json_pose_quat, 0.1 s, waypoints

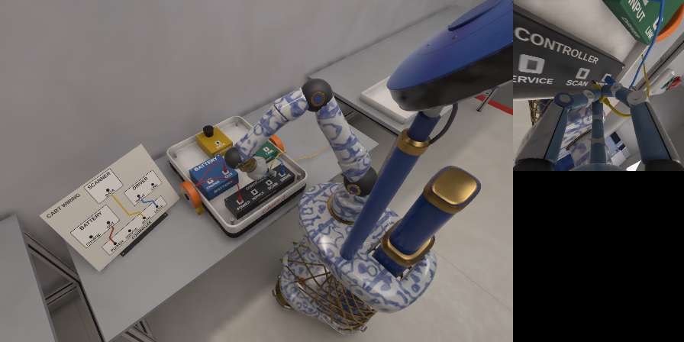R 363 151 925, 0 -62 -79, 0 -79 62, 7, tips 0 -5 144, 13 6 146, -14 6 146. Base. Camera -183 661 1824, 50 -41 -76, -63 -78 1
{"arm": {"position": [0.363, 0.151, 0.925], "rotation": [0.326, 0.945, 0.000, 0.001], "gripper": 0.007, "thumb": [0.000, -0.005, 0.144], "index": [0.013, 0.006, 0.146], "middle": [-0.014, 0.006, 0.146]}, "base": [0.000, 0.000, 0.000]}

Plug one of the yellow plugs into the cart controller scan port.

{"arm": {"position": [0.363, 0.156, 0.901], "rotation": [0.338, 0.941, -0.002, 0.018], "gripper": 0.000, "thumb": [0.000, -0.002, 0.142], "index": [-0.014, 0.001, 0.130], "middle": [0.011, 0.000, 0.131]}, "base": [0.000, 0.001, 0.000]}
